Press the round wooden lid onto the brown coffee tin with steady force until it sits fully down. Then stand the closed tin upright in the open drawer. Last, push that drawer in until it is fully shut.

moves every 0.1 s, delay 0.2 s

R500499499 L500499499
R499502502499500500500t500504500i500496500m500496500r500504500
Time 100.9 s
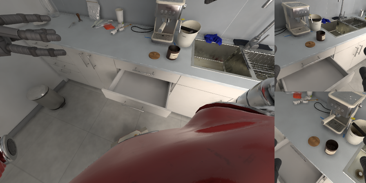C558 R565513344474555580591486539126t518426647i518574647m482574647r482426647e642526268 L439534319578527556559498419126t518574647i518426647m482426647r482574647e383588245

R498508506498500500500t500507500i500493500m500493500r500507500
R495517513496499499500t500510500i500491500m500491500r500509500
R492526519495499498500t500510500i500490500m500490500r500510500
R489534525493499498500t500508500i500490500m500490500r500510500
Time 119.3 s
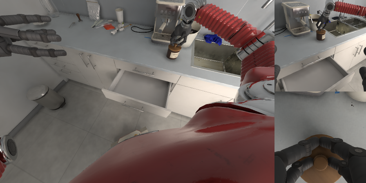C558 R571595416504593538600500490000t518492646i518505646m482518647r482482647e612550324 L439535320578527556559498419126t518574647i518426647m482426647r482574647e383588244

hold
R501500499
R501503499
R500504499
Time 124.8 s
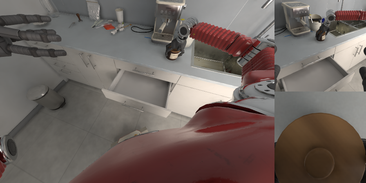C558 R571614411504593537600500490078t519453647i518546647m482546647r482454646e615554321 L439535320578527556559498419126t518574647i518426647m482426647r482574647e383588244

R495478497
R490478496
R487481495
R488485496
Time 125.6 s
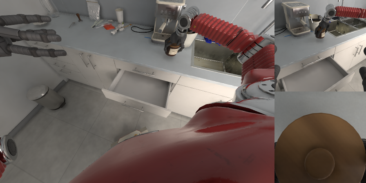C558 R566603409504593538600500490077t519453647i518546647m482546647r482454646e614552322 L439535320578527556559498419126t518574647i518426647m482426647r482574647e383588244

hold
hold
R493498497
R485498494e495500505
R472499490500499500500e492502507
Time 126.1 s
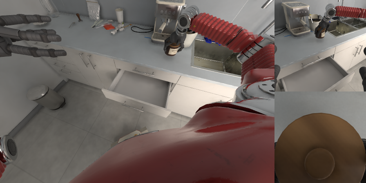C558 R565602409504593537600500490077t519453647i518546647m482546647r482454646e613552323 L439535320578527556559498419126t518574647i518426647m482426647r482574647e383588244

R463499487500498500500e488504510
R452499483500497500500
R448498482500497500500
R447498482500497500500
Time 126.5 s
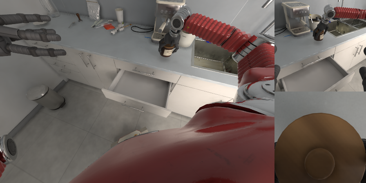C558 R553602405503593537600500492077t519453647i518546647m482546647r482454646e611552325 L439534319578527556559498419126t518574647i518426647m482426647r482574647e383588245

R448499482500497500500
R447499481500497500500
R446499481500496500500
R447499482500496500500
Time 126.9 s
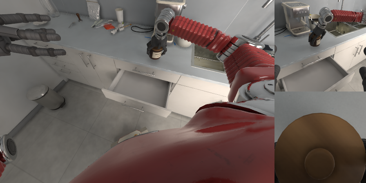C558 R528602397501593538600500497077t519453647i518546647m482546647r482454646e597557333 L439534319578527556559498419126t518574647i518426647m482426647r482574647e383588245

R447499481500497500500
R447499481500497500500
R446499481500497501500
R445499481500497501500
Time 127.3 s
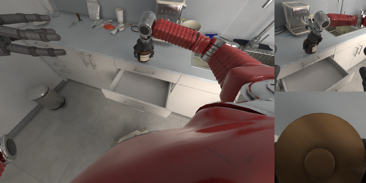C558 R508602391500593538600499501077t519453647i518546647m482546647r482454646e586560338 L439534319578527556559498419126t518574647i518426647m482426647r482574647e383588245

R447500482500497500500
R449505482500497500500
R450513482500497500500
R459526485
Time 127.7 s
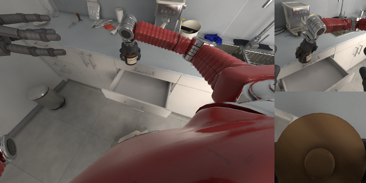C558 R486603384498593537600500506077t519453647i518546647m482546647r482454646e568563342 L439534319578527556559498419126t518574647i518426647m482426647r482574647e383588245

R469540489500498501500
R485549494
R495553497
R499554498
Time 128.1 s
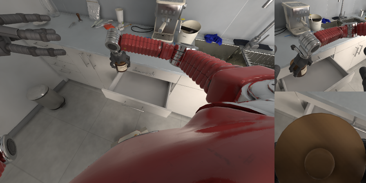C558 R470619378497593537600500509077t519453647i518546647m482546647r482454646e552570340 L439534319578527556559498419126t518574647i518426647m482426647r482574647e383588245

R500555499
R501555499
R501555499
R501555499
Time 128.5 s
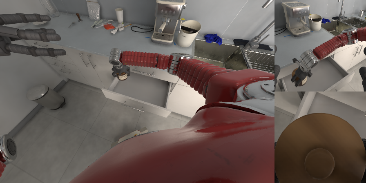C558 R469643378497593537600500509077t519453647i518546647m482546647r482454646e551579336 L439534319578527556559498419126t518574647i518426647m482426647r482574647e383588245

R501554499
R501551499
R500547499
R500537499501500500500
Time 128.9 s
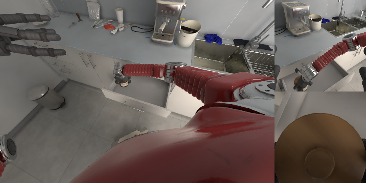C558 R470663378497593537600500509077t519453647i518546647m482546647r482454646e548586332 L439534319578527556559498419126t518574647i518426647m482426647r482574647e383588245

R500526498
R501516499
R501511500
R500507500
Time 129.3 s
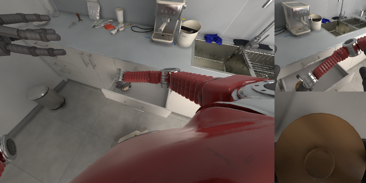C558 R470678378497593537600500509077t519453647i518546647m482546647r482454646e542591327 L439534319578527556559498419126t518574647i518426647m482426647r482574647e383588245

R500506499
R501503499
hold
hold
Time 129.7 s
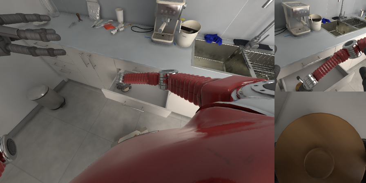C558 R469682378497593538600500509077t519453647i518546647m482546647r482454646e540593326 L439534319578527556559498419126t518574647i518426647m482426647r482574647e383588245

R501502499t500510500i500483499m500483499r500517499
Rt500503500i500494500m500494500r500506500
Rt500499500i500501500m500500501r500499500
Rm500501500
R501501499t500499500r500499500
Ri500501500m500501500
Rt500497500i500503500m500502500r500497500
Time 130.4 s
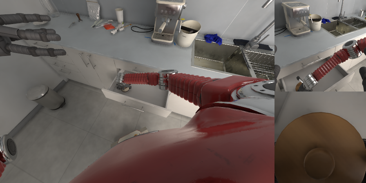C558 R469682378497593538600500509081t519451647i518548647m482548647r482452646e540593325 L439534319578527556559498419126t518574647i518426647m482426647r482574647e383588245

Rt500493500i500507500m500506500r500493500
Rt500491500i500509500m500509500r500490500
Rt500492500i500509500m500509500r500491500
hold
hold
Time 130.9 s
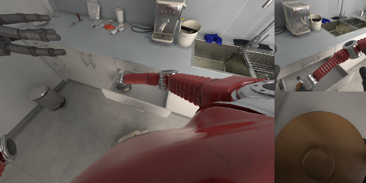C558 R470682378497593537600500509097t519443647i518556647m482556647r482444646e540593325 L439534319578527556559498419126t518574647i518426647m482426647r482574647e383588245

hold
hold
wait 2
R500492500
R500483500
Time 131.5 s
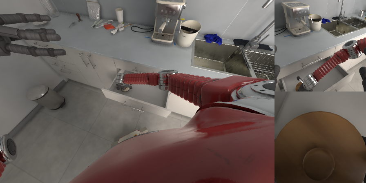C558 R470682378497593537600500509104t519440647i518560647m482559647r482440646e540593325 L439534319578527556559498419126t518574647i518426647m482426647r482574647e383588245

R500469500
R500459499
R500449499
R501446496e516486512
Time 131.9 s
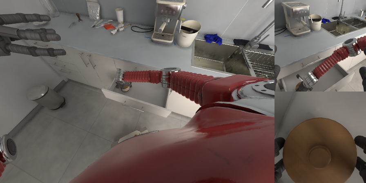C558 R470672378496593538600500509104t519440647i518560647m482559647r482440646e544589329 L439534319578527556559498419126t518574647i518426647m482426647r482574647e383588245

R503450484504503499500
R507462469508505498500
R509478454511508498500e510501499
R510491445513510498500e501499500
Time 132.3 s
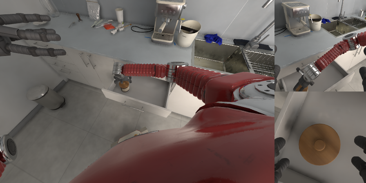C558 R470654374498591541600499507104t519440647i518560647m482559647r482440646e550585332 L439534319578527556559498419126t518574647i518426647m482426647r482574647e383588245

R511499441514510498500e490496502
R511500443514510498500e480494503
R511501442514510498500e470495501
R511501443514510498500e461498496
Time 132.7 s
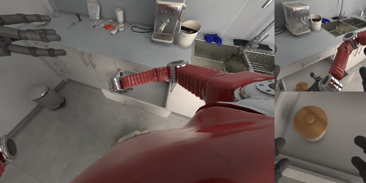C558 R476650350507581559600497492104t519440647i518560647m482559647r482440646e549584333 L439534320578527556559498419126t518574647i518426647m482426647r482574647e383588245

R511506444515511497500e454503489
R510514448515511497500e450508482
R507531464514510497500e451511476
R505544483512509498500e457512474
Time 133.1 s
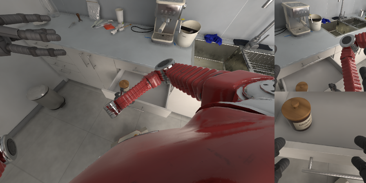C558 R480653328519566572597498477104t519440647i518560647m482559647r482440646e532585329 L439534319578527556559498419126t518574647i518426647m482426647r482574647e383588245

R505546500509507499500e466508477
R505537511506505499500e478504485
R507520519503503500500e492498496
R509508523e504495507
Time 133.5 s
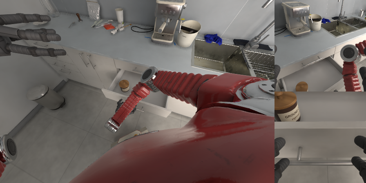C558 R482668325527555579595500467104t519440647i518560647m482559647r482440646e520588322 L439534319578527556559498419126t518574647i518426647m482426647r482574647e383588245

R511499529
R514499537t500501500
R516499545
R518499549
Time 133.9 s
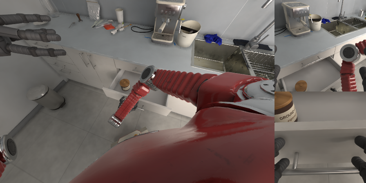C558 R486672337529554579594500466105t519439646i518560647m482559647r482440646e521586325 L439534319578527556559498419126t518574647i518426647m482426647r482574647e383588245

R519499549i500499500
R519499550
R519499550
R518498549t500502501e521492511
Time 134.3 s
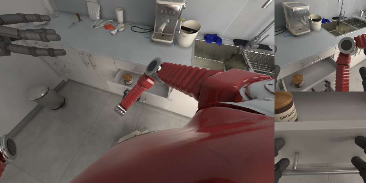C558 R493672356529554579594500466105t518439646i518561646m482559647r482440646e528580331 L439534319578527556559498419126t518574647i518426647m482426647r482574647e383588245

R518498549e521494509
R518498548
R519498548
R517498545
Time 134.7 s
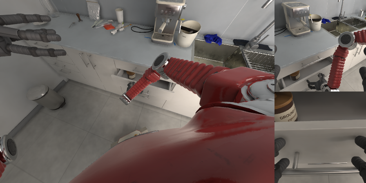C558 R499672373529554579594500466105t518440647i518560646m482559647r482440646e534578334 L439534320578527556559498419126t518574647i518426647m482426647r482574647e383588245

R515498537
R511498527
R507499519
R506498515
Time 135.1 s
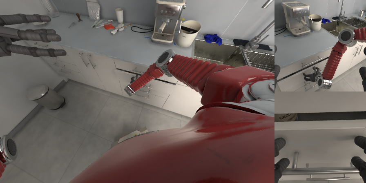C558 R506672390529554579594500466104t518440647i518560646m482559647r482440646e539576337 L439535319578527556559498419126t518574647i518426647m482426647r482574647e383588244

R505499512
R504499509
R502499505t500499499
hold
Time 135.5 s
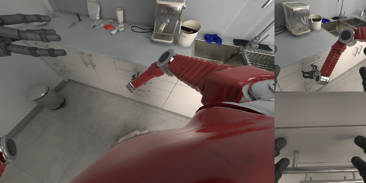C558 R507673395529555579594500466103t518441647i518560646m482559647r482440646e540576337 L439535320578527556559498419126t518574647i518426647m482426647r482574647e383588245

hold
hold
R499498495t501497500i500501500m500502499r500499500
R496497487t501493500i500505500m500505499r500495500
